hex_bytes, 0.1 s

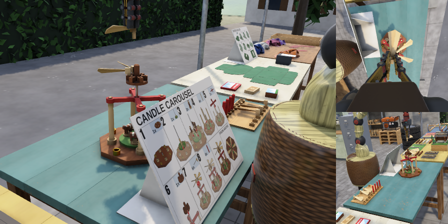R -107 75 863, 3 100 -1, -84 3 55, 10. Base. Camera 500, 2 38 93, 100 -5 0

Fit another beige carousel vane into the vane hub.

80680291180680C795FF1800800800
